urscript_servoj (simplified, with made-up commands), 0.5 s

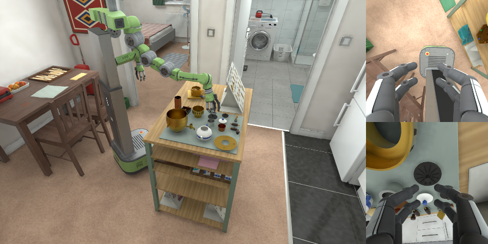R joints 63 39 18 36 151 85 77, 370 -799 928, 11 -36 -93, 96 28 0, 30, tips 18 -23 147, 18 23 147, -18 23 147, -18 -23 147. L joints -22 -56 44 116 132 132 -116, 237 134 894, 0 0 -100, 0 -100 0, 40, tips 18 28 146, 18 -28 146, -18 -28 146, -18 28 146. Torso joints 786. Base. Camera -604 -1744 1794, 47 66 -58, 80 -59 -2
right: servoj([1.0962, 0.6856, 0.3155, 0.6237, 2.6414, 1.4796, 1.3443])
right: rq_move(195)
right: set_thumb([0.018, -0.023, 0.147])
right: set_index([0.018, 0.023, 0.147])
right: set_middle([-0.018, 0.023, 0.147])
right: set_ring([-0.018, -0.023, 0.147])
left: servoj([-0.3762, -0.9701, 0.7689, 2.0224, 2.3055, 2.2959, -2.0319])
left: rq_move(174)
left: set_thumb([0.018, 0.028, 0.146])
left: set_index([0.018, -0.028, 0.146])
left: set_middle([-0.018, -0.028, 0.146])
left: set_ring([-0.018, 0.028, 0.146])
set_torso([0.786])
set_base([0.000, 0.000, 0.0000])

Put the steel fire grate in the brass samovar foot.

right: servoj([1.0911, 0.7397, 0.2243, 0.5716, 2.6778, 1.3680, 1.3982])
right: rq_move(215)
right: set_thumb([0.018, -0.018, 0.147])
right: set_index([0.018, 0.017, 0.147])
right: set_middle([-0.018, 0.017, 0.147])
right: set_ring([-0.018, -0.017, 0.147])
left: set_index([0.018, -0.027, 0.146])
left: set_middle([-0.018, -0.027, 0.146])
left: set_ring([-0.018, 0.027, 0.146])
set_base([0.000, 0.000, 0.0002])
